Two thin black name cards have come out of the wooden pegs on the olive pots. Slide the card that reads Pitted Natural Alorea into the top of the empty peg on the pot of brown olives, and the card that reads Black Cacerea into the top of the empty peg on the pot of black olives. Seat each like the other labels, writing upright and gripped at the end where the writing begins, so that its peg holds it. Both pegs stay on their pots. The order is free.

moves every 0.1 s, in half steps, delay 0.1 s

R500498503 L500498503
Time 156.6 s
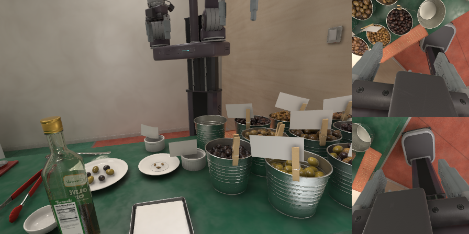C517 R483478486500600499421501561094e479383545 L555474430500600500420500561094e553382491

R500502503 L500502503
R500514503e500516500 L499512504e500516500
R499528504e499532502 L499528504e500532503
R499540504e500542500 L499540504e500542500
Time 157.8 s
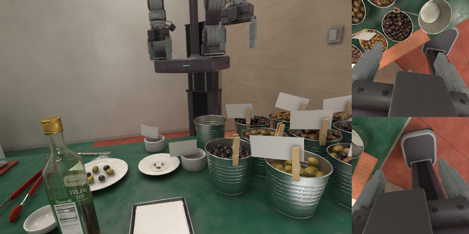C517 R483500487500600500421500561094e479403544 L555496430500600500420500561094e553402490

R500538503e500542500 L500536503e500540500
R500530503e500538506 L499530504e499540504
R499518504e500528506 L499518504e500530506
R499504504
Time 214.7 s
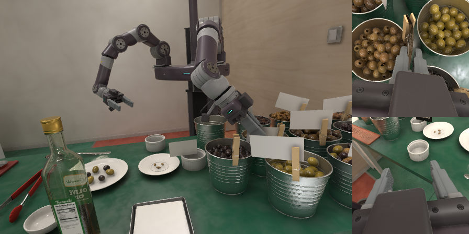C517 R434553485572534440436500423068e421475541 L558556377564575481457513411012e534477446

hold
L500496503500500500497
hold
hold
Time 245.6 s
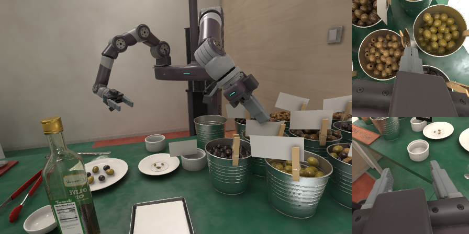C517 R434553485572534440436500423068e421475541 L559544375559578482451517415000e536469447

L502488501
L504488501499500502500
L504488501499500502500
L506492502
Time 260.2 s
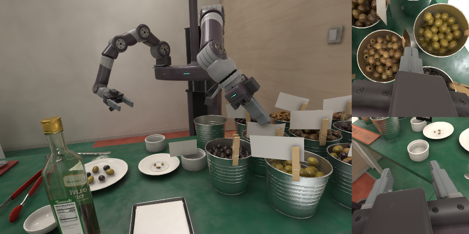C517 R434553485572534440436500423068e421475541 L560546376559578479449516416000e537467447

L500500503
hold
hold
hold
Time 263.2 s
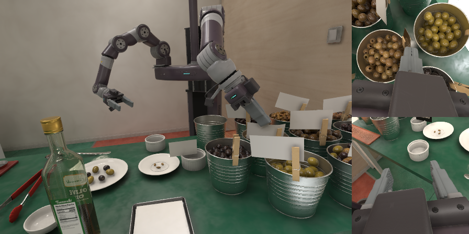C517 R434553485572534440436500423068e421475541 L560547376559578479449516416000e537467447

hold
hold
hold
hold
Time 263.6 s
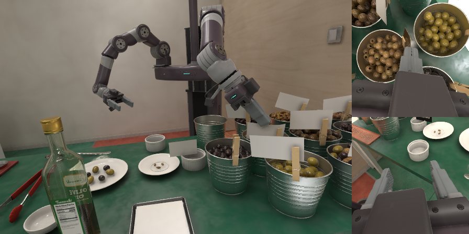C517 R434553485572534440436500423068e421475541 L560547376559578479449516416000e537467447

hold
hold
hold
hold
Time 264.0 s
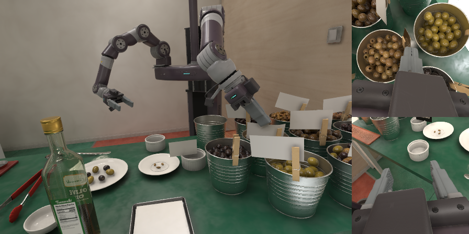C517 R434553485572534440436500423068e421475541 L560547376559578479449516416000e537467447

hold
hold
hold
hold
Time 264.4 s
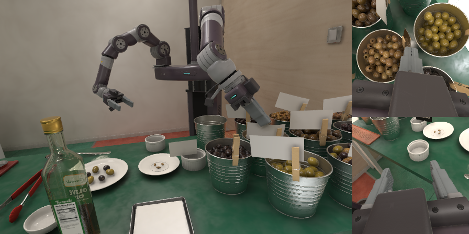C517 R434553485572534440436500423068e421475541 L560547376559578479449516416000e537467447

hold
hold
hold
hold
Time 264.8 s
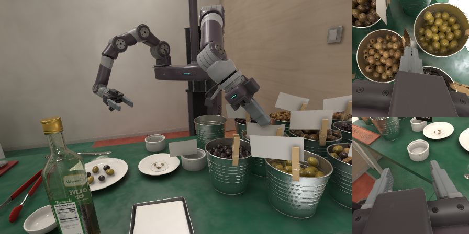C517 R434553485572534440436500423068e421475541 L560547376559578479449516416000e537467447

hold
hold
hold
hold
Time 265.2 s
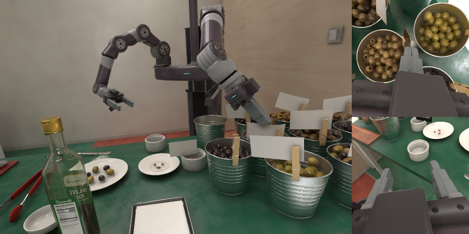C517 R434553485572534440436500423068e421475541 L560547376559578479449516416000e537467447

hold
hold
hold
hold
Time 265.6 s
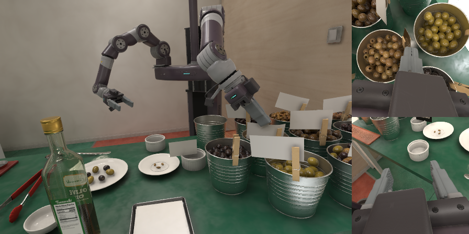C517 R434553485572534440436500423068e421475541 L560547376559578479449516416000e537467447

hold
hold
hold
hold
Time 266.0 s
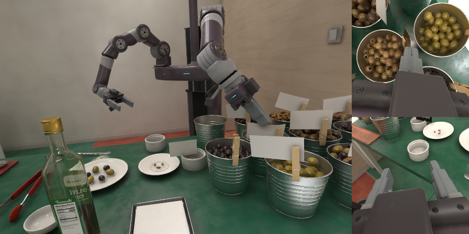C517 R434553485572534440436500423068e421475541 L560547376559578479449516416000e537467447

hold
hold
hold
hold
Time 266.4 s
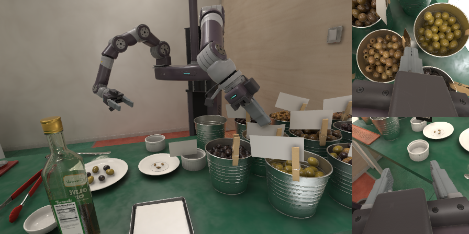C517 R434553485572534440436500423068e421475541 L560547376559578479449516416000e537467447

hold
hold
hold
hold
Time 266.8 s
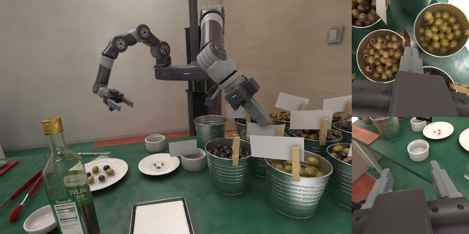C517 R434553485572534440436500423068e421475541 L560547376559578479449516416000e537467447

hold
hold
hold
hold
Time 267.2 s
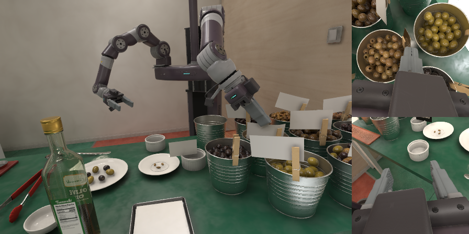C517 R434553485572534440436500423068e421475541 L560547376559578479449516416000e537467447

hold
hold
hold
hold
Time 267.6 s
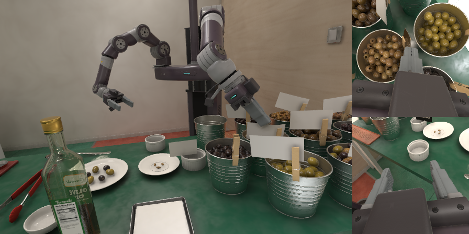C517 R434553485572534440436500423068e421475541 L560547376559578479449516416000e537467447

hold
hold
hold
hold
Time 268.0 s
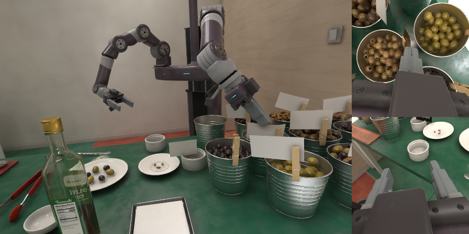C517 R434553485572534440436500423068e421475541 L560547376559578479449516416000e537467447

hold
hold
hold
hold
